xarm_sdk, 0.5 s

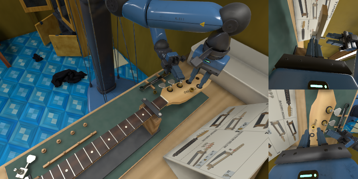R 588 -28 210, 0 0 -100, -99 -16 0, 27. L 507 18 124, 90 -44 -1, 1 0 100, 4. Base. Camera 697 -456 605, -44 44 -78, 66 75 6
right.set_servo_cartesian([587.9, -27.8, 209.9, -180.0, 0.3, -80.8])
right.set_gripper_position(245)
left.set_servo_cartesian([506.8, 18.2, 124.2, 90.4, 0.0, 64.1])
left.set_gripper_position(34)
base.move(0.0, 0.0, 0.0)

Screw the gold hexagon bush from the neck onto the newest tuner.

right.set_servo_cartesian([587.9, -27.8, 199.0, -179.9, 0.2, -80.3])
left.set_servo_cartesian([506.6, 18.2, 124.7, 90.2, 0.0, 64.1])
left.set_gripper_position(0)
base.move(0.1, 0.0, 0.0)
